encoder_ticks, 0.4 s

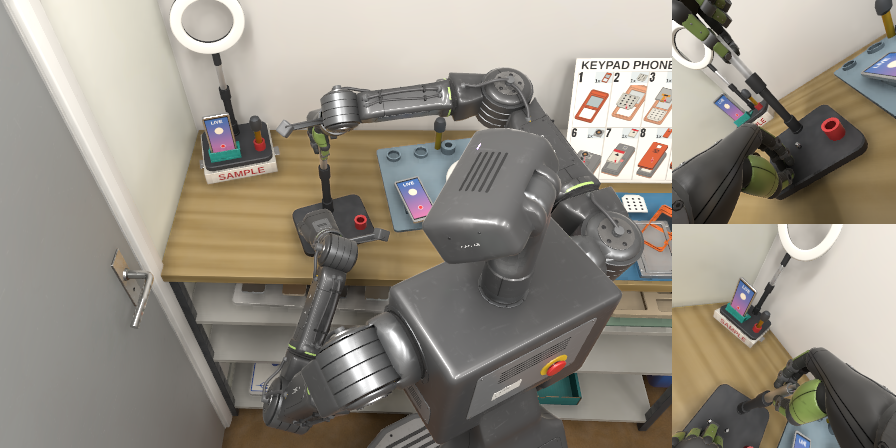R joints 102 8 -93 80 65 -86 82, 564 31 213, 1 0 -100, 99 -15 1, 7, tips 15 36 124, 24 58 124, 6 60 125, -9 41 57, -21 41 52. L joints 19 18 -37 120 -4 -78 36, 482 79 32, 29 -4 -95, -95 13 -30, 1, tips 15 -40 123, 24 -56 125, 6 -56 125, -10 -40 66, -22 -39 60. Torso joints 453. Base. Camera -313 385 1148, 57 -24 -78, -45 -89 -5
3210,2134,994,2959,2789,1075,2984,7,15,36,124,24,58,124,6,60,125,-9,41,57,-21,41,52,2264,2254,1626,3417,2008,1159,2457,1,15,-40,123,24,-56,125,6,-56,125,-10,-40,66,-22,-39,60,453,0,0,2048

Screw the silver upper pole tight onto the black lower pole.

3213,2032,987,2829,2800,922,3186,0,16,41,122,23,56,123,6,57,124,-10,42,56,-21,42,51,2253,2256,1620,3399,2002,1172,2460,22,15,-20,127,24,-56,125,6,-56,125,-10,-40,66,-21,-39,60,453,0,0,2048
